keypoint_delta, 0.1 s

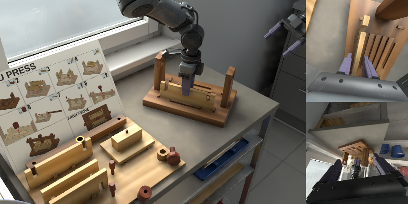R 491 557 1122, -71 66 -22, 52 29 -80, 94. L 137 659 960, 0 100 0, 40 0 92, 34. Base. Camera 756, 1 60 80, 100 -2 0

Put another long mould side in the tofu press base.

R500500500 L492472495499500500501500500 B500500500
